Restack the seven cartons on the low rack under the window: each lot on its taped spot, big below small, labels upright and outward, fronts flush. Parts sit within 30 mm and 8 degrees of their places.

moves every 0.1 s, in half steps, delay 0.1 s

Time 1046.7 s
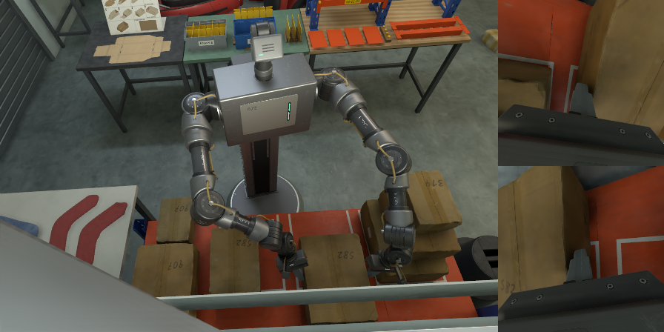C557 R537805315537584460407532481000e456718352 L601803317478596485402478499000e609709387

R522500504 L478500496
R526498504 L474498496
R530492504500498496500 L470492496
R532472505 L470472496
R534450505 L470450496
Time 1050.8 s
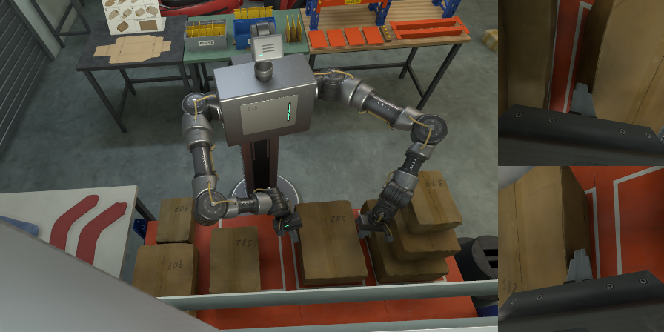C557 R534803352537584461407532481000e456720352 L600802355479597485402478499000e641701411

R478446496 L480448496500500502500
R470464494502500502500 L468466495500500502500
R463482491 L459484491498500502500
R453490488504500502500 L449492488
R433494484504500502500 L429500484496502502500e473498468
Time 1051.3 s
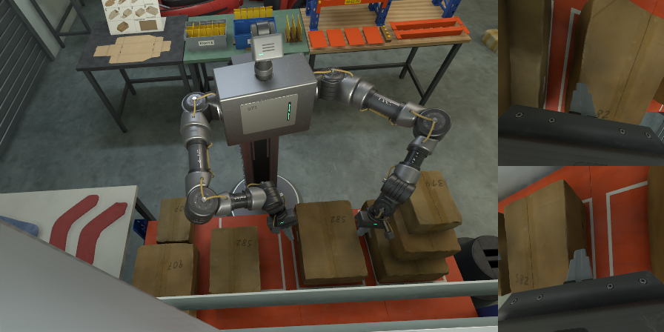C557 R527793351537584461407532481000e451711350 L595792354477596484403477499000e641695411

R415492481504502504500 L407500480496502504500
R399494480504502504500 L390498477494502505500
R390496477504502504500e389484509 L380498476494500505500
R390496475504502504500 L382498476494500503500
R396496477506502504500 L388498477494500503500
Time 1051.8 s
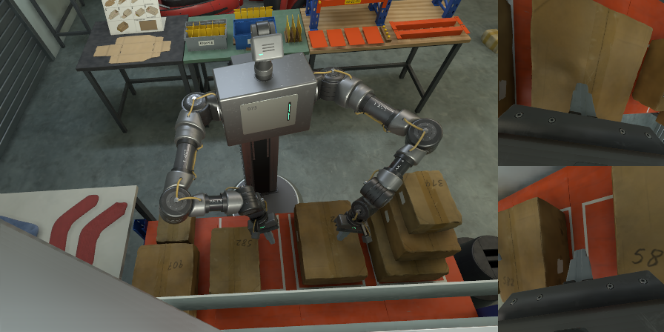C557 R506792347534587463406530483000e429708350 L572792350474595481403474501000e631697400

R413498481 L405498480496502504500
R433500486504500504500 L427500486496502504500
R451500490 L447498490e464502477
R459500491 L454500492498500502500e466500479
R447500488502502502500 L443500487496500504500e460502477
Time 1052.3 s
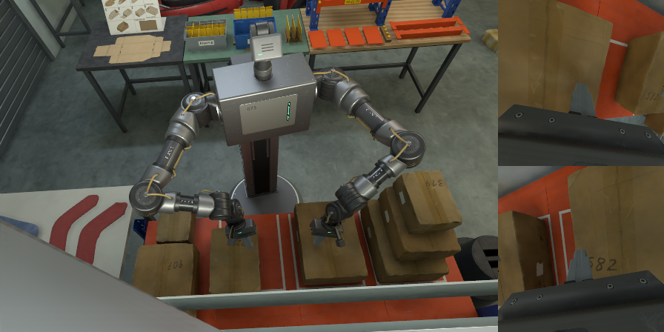C557 R486792342531589466405527484000e408706356 L550792345472593477404472503000e617700391

R425500484504502502500 L421500483496500504500
R405500478504502504500 L399500480494500503500
R392502477504502504500e414488551 L384500476494502503500
R388502477504502504500e415484555 L378502474494502503500
R390500477506502504500 L382502476494500505500
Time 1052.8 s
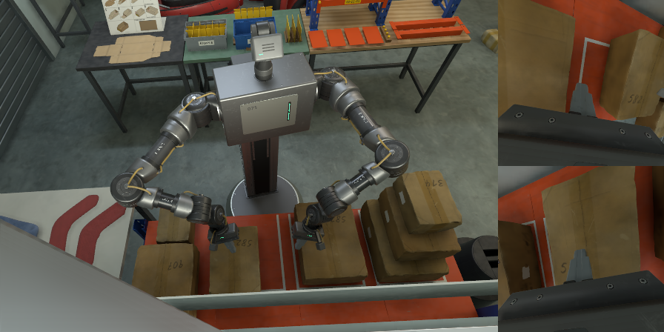C557 R467792338528590468404525486000e390705364 L530792341469591474405469505000e602702383

R398500477506502504500 L389504479494500505500
R407498478504502504500 L399500480494500503500
R427500484 L421502483496502504500
R449500490502500502500 L445502489496500502500
R474500496502500502500 L474500494498500502500
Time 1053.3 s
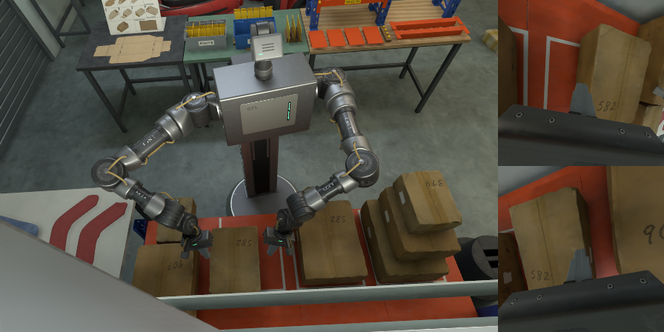C557 R443792333525592471403522488000e374703377 L504792336466589470406466507000e580706378

hold
hold
L502500500
hold
R500508500 L498506500
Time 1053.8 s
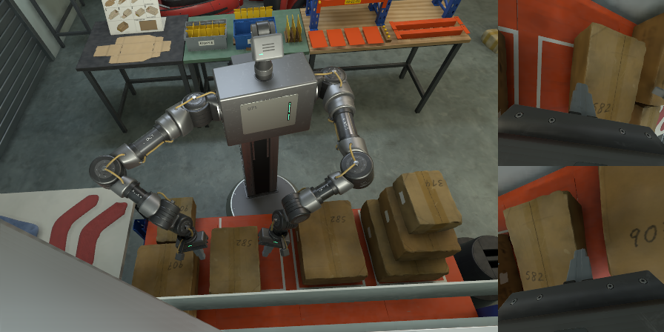C557 R440792332524593471403522489000e373702379 L500793335465589470406466507000e577707378

R504522498 L502520500
R506540499 L504538498
R506554500 L502554498
R506560500 L498560500e484536503
R506556500 L492556501
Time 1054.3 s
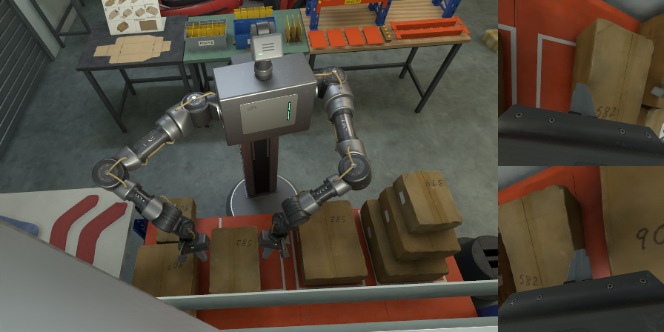C557 R440800332524593471403521489000e375708377 L501801335465589470406466507000e576714378

R512540501 L486540501
R518522501 L482522501
R524506500e515502485 L480508500
R522500500e517494483 L480502502
R524498500e515500487 L480498502
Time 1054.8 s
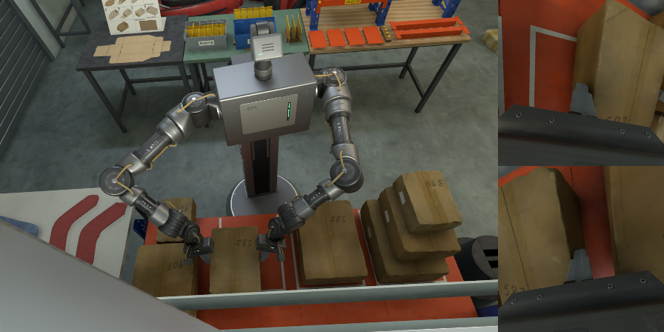C557 R443808332523593471403521489000e378711374 L497808335466589470406466507000e572717379

R526494498500500498500e509500491 L476494502
R528480498e507492493 L474480502
R528456498 L474456502
R528438498 L472438504
R528436502 L473436508
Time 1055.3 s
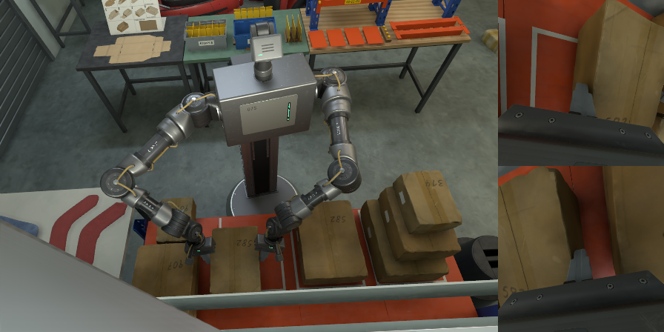C557 R443804332520594471402518490000e379707373 L497804334469590470405469506000e570713378

R526450504 L471452510
L471470506
hold
hold
hold
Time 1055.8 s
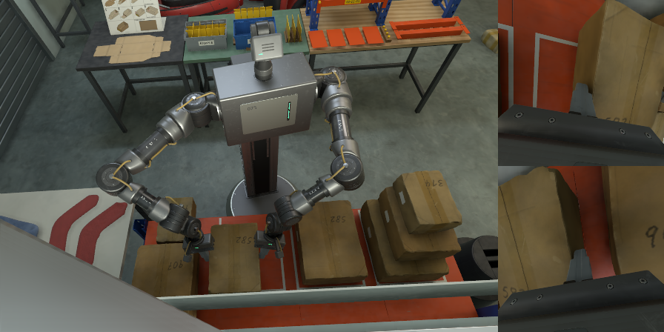C557 R443798332519594471402517490000e379705373 L497798334469590470405470506000e571710378

hold
R528484504 L475486508
R538478505 L485478511
R550466508 L499466512
R569450514 L519450518
